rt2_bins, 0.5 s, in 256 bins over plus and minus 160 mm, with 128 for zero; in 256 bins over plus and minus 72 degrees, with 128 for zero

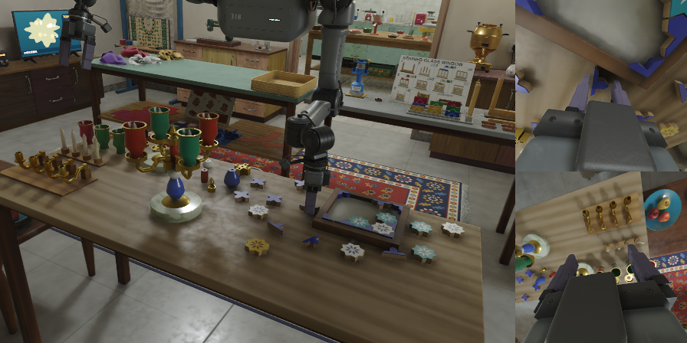R 404 -473 357, 31 -3 -95, -19 -98 -3, 94. L 375 296 26, 0 0 -100, 98 19 0, 42. Base. Camera 1406 461 605, -86 -28 -42, -33 94 6

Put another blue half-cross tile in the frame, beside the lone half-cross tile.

0 128 128 128 128 128 128 0 128 128 128 128 128 128 186 128 128 128
